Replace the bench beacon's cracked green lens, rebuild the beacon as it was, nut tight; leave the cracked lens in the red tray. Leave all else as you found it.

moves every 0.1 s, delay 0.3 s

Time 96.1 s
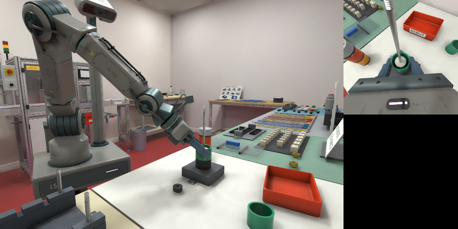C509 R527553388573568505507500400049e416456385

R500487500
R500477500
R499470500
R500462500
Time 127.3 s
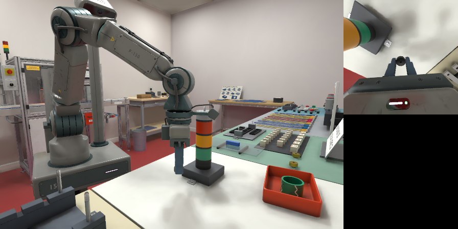C509 R506556367500600500507500400026e430458391

R508467511501451500500
R508467510501451500500
R509468511500450500500
R510468511500450500500e500504492
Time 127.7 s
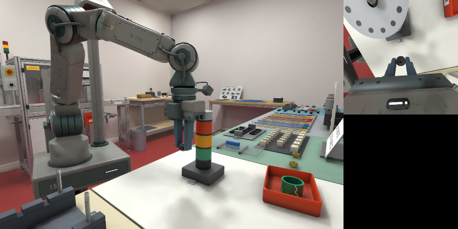C509 R509542371500600500571500429026e427457391

R510468512500450500500
R511469511501451500500
R512471513500451500500
R514472514500450500500
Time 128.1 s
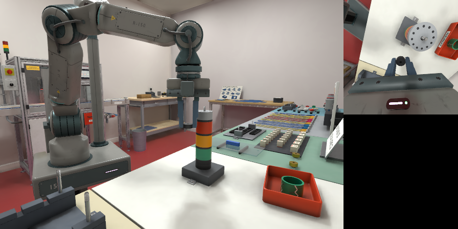C509 R513528375500600500600500492026e426457389

R516475516500450501500
R518479517500452500500
R518489516500457500500
R516497514501464500500
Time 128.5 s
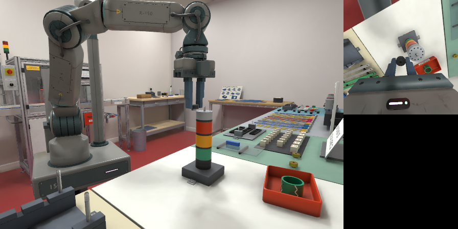C509 R518516381500600500581500559026e429460386

R510504509501476500500
R505507504500488500500
R500505501500496500500
R500502500500499500500
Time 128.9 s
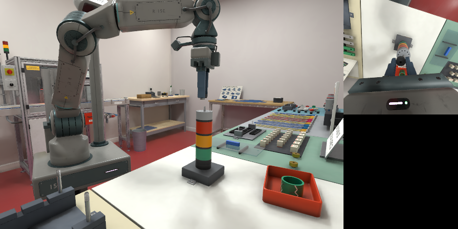C509 R525511387500600500532500595026e437465385

hold
hold
hold
R500503500
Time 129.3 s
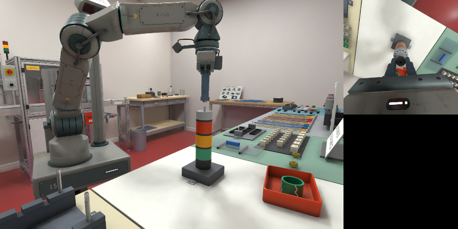C509 R526513388500600500521500598026e439466384

R499506500
R499508500
R500507500
R500506500
R500505500
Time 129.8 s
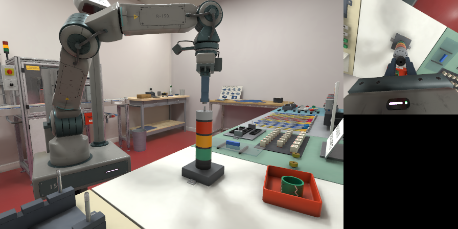C509 R526514388500600500521500598026e438467384

hold
hold
hold
R500501500500494500500
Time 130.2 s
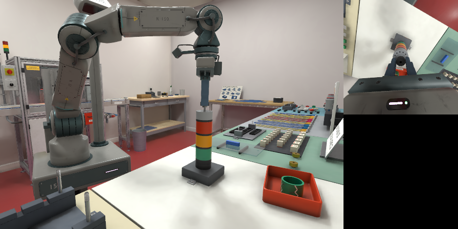C509 R526517388500600500521500598026e438467384

R500503500500489500500
R500505500500486500500e500506493
R500504500500489500500
R499503500500504500500
R500501500500522500500
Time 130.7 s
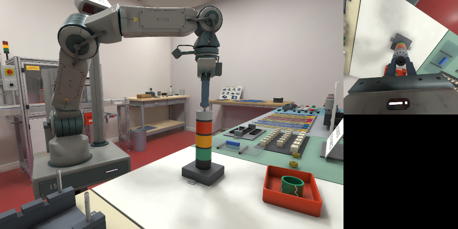C509 R526517388500600500514500599026e438467383

R500501500500539500500
R500501500500551500500
R500501500500557500500
R500501500499558500500
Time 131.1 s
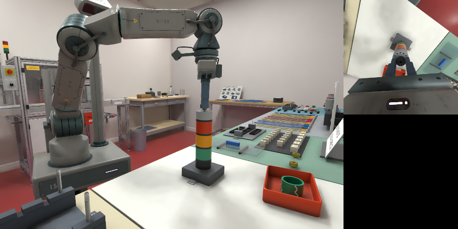C509 R526518389500600500518500598026e438468382

R500501500499557500500
R500501500500557500500e500493511
R500501500500558500500
R500502500499558500500
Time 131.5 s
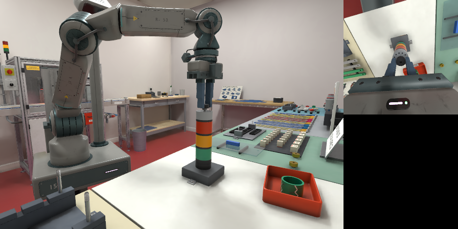C509 R526518388500600500581500558026e437464388

R500502500499558500500
R501502500500558500500
R501502500500558500500
R501502500500557500500
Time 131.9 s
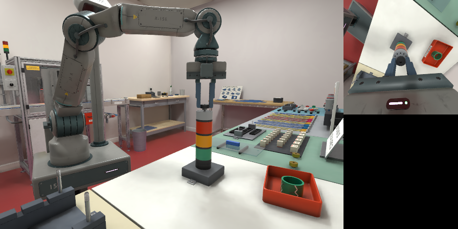C509 R526518388500600500598500480026e437460393

R501502500500557500500
R501502500500558500500
R501502500500558500500
R501502500500558500500e502499507
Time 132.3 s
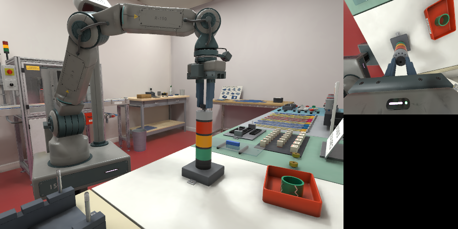C509 R526518388500600500553500415026e438458399

R501502500500558501500
R501502500500558501500
R501502500499558500500
R501502500499558500500
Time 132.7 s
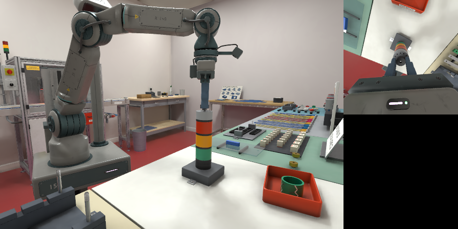C509 R526518388500600500473500404026e439457403

R501502500499557500500
R501502500500557501500
R501502500500558501500
R501502500500558501500
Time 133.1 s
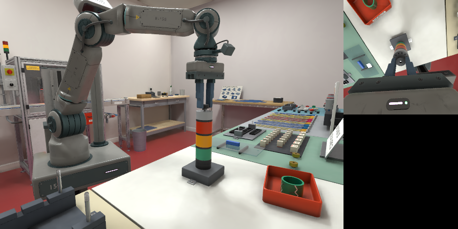C509 R526518388500600500411500454026e440456407

R501502500499558501500
R501503500499558501500
R501503500500558501500
R501503500500557500500
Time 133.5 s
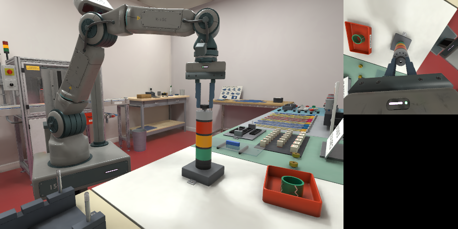C509 R526518388500600500406500534026e441456411

R501503500500557501500
R501503500500555501500
R501503500500542500500
R501503500500526500500
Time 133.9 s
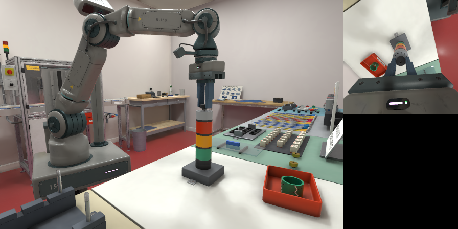C509 R526518388500600500461500592026e442455415

R501504500500517501500e509502518
R501504500500514501500e514504529
R501503500500508500500e511504522
R501503500500503500500
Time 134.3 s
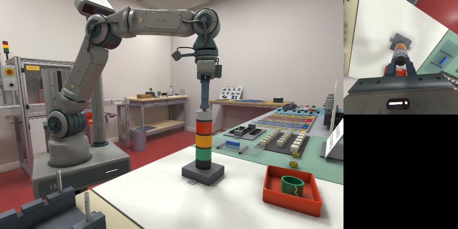C509 R526518388500600500520500598026e443455417

hold
hold
R501503500500487500510
R501503500500474500500
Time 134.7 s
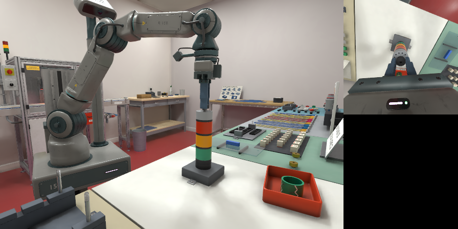C509 R526518388500600500533500594026e446456425

R501501500500459500500
R500499500500449500500
R500500500500444500500
R499500500501444499500
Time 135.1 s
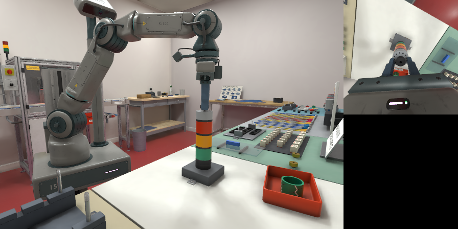C509 R526519388500600500517500599036e446456424

R499499500501444499500
R500499500500443500500
R501500500500443500500
R500500500500443500500
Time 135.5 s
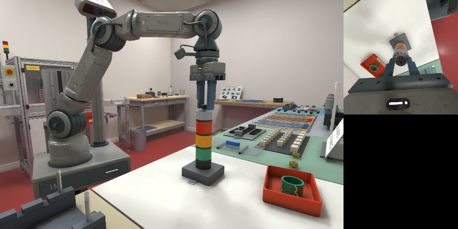C509 R526519388500600500445500583036e445456421

R499500500501444499500
R499500500501444500500
R500500500500443500500
R500500500500443500500
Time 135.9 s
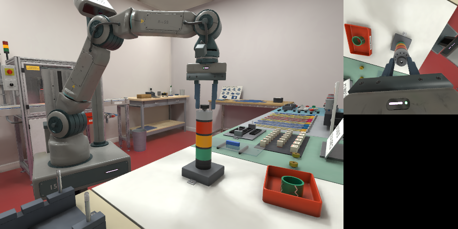C509 R527519388500600500402500518036e443456418

R500499500500443499500
R500500500500444500500
R500500500500444500500
R500500500501443500500
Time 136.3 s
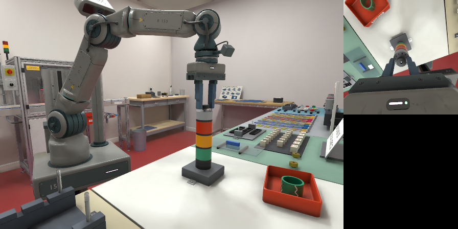C509 R526519388500600500419500441036e442456415

R499499499501443500500
R500500500500443500500
R500500501500443500500
R500500501500444500500
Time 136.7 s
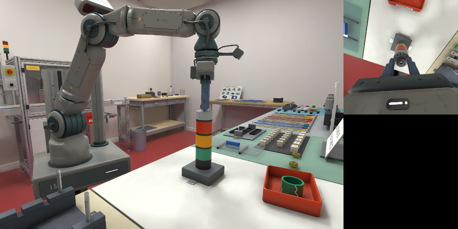C509 R527519388500600500486500401036e441456411

R499499499500444500500
R499499500500443500500
R500500500501443500500
R500500500501444500500
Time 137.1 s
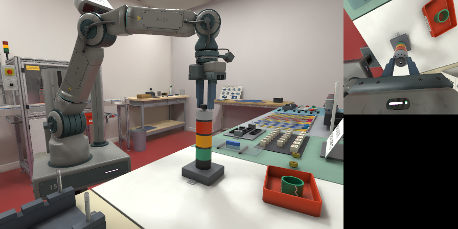C509 R527519388500600500562500422036e440456408

R500500499500444500500
R500499500500443499500
R500500500500443500500
R500500500501443500500
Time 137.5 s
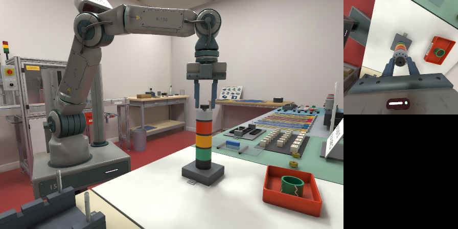C509 R526519388500600500600501490036e439457404

R500500500501444500500
R500499500500446500500
R500500500500455500500
R500500500500466500500e499505486
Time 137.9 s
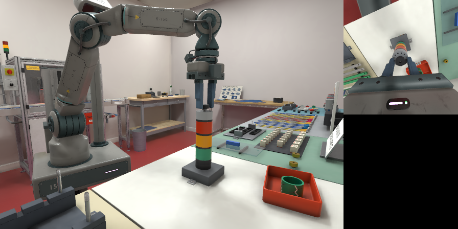C509 R526519388500600500576500565036e439458400

R500500499500480500500
hold
hold
hold
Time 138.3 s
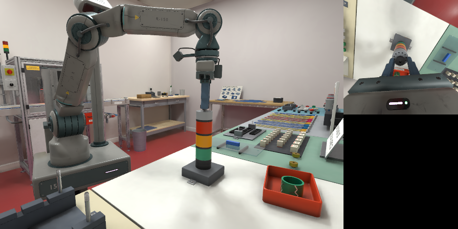C509 R527519389500600500521500598036e438460395

R499500500500512500464
R499500500500526500500
R500500500500541500500
R500500501500551500500
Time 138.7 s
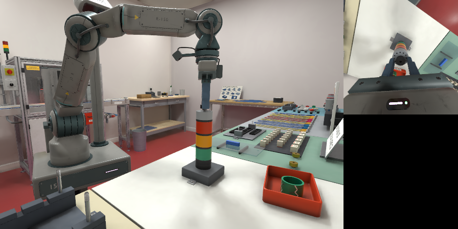C509 R527519388500600500514500599036e438461394

R500500501500556500500
R500500501500557500500
R500500501499557500500
R500500501499557500500
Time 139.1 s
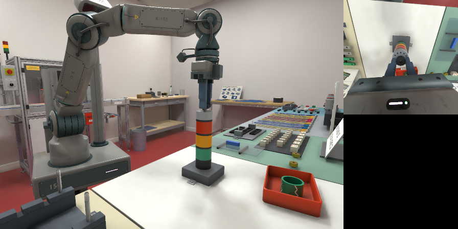C509 R526519388500600500561500579025e438459397

R501500501500557500500
R501500501500557500500
R501500501500557500500
R501500501500558500500
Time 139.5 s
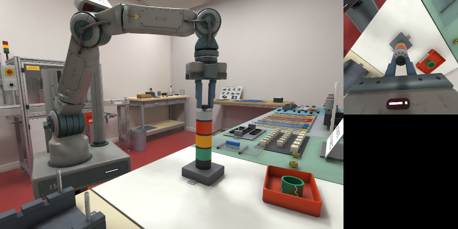C509 R526519388500600500600500510025e439457402

R502500501500558500500
R502500501500557500500
R502500501500557500500
R502501501499557500500
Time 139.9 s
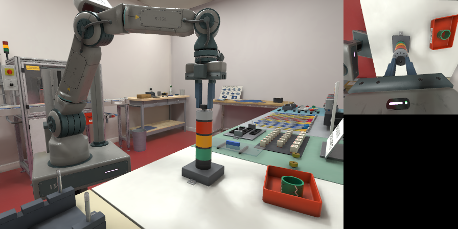C509 R526518388500600500575500434025e439456406

R502501500499557500500
R502501500500557500500
R502501500500558500500
R502501500499558500500
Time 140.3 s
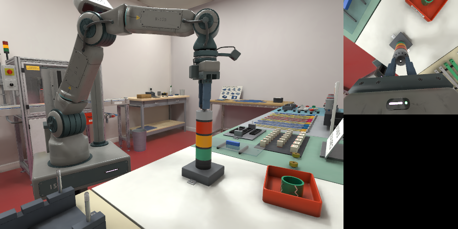C509 R526518388500600500504500400025e440456410

R502501499499557500500
R502501499499557500500
R502501499500557501500
R502501499500558501500
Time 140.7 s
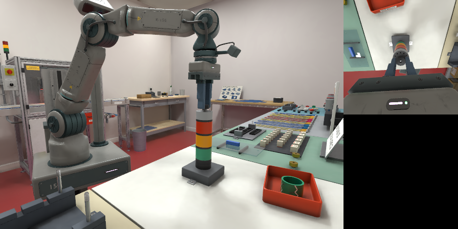C509 R526518388500600500430500429025e441455413

R501501499499558501500
R501501499499557501500
R501501499499557501500
R500501499500557501500
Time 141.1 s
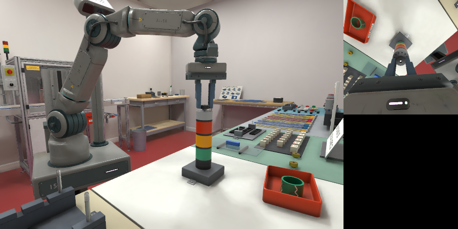C509 R526518389500600501400500502025e442455416

R500501499500558501500
R500501499500558501500
R500502499500557501500
R500502499500554501500
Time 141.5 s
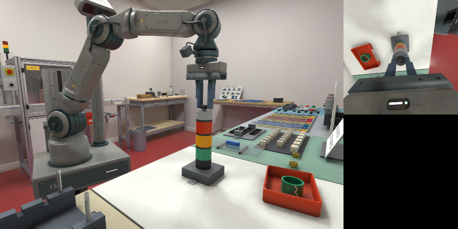C509 R526518388500600500433500574025e444455420

R499502499500542501500
R499502500500528501500
R499503500500519501500e509505518
R500502500500513501500e513507524
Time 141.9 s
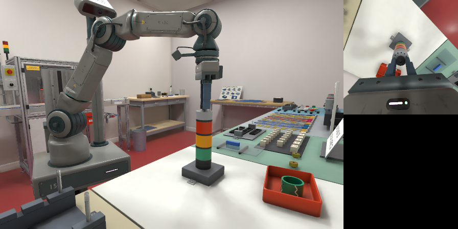C509 R526518388500600500507500600025e445456423

hold
R500502500500502500500
hold
hold
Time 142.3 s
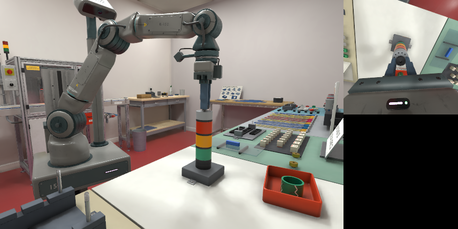C509 R526518388500600500538500592025e448457429

R500502500500487500510
R500502500500473500500
R500501500500459500500
R499500500500449499500
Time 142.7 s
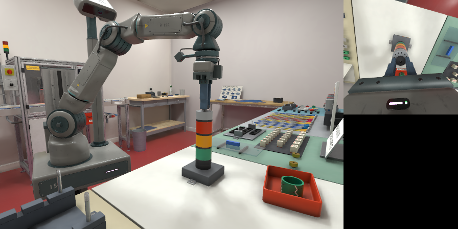C509 R526518388500600500540500591025e449458429

R499499500500444499500
R499499500500443499500
R500499500501443500500
R500500500501443500500
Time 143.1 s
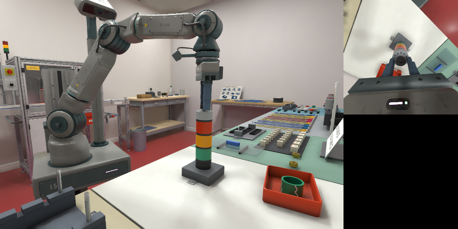C509 R526519388500600500489500599035e447457427

R500500500500443500500
R500500500500443499500
R500499500500443499500
R500499499501444500500
